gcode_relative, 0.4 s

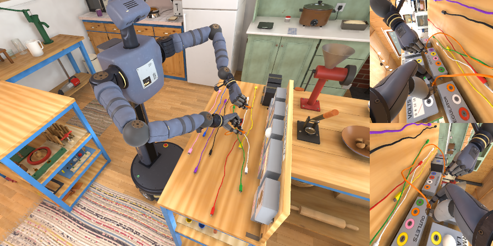R 631 47 989, 80 14 -58, -18 98 0, 2, tips 15 35 124, 16 58 126, 6 45 63, -10 42 56, -22 41 51. L 593 216 1008, 80 18 -57, -21 98 0, 2, tips 14 -34 124, 16 -57 126, 6 -45 63, -10 -43 56, -22 -41 51. Base. Camera 792 -611 1691, -43 57 -70, 83 55 -7

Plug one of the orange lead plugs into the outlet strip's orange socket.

T1 G91 G1 X34.5 Y7.5 Z-54.8 A0.2 B0.0 C0.3 S0.0
T1 M100 (thumb) -1.0 0.9 -0.5
T2 G91 G1 X36.5 Y4.0 Z-67.8 A0.2 B0.1 C-1.2 S0.0
T2 M100 (thumb) 1.0 -6.7 -2.3
T2 M100 (index) 1.3 6.4 -2.5
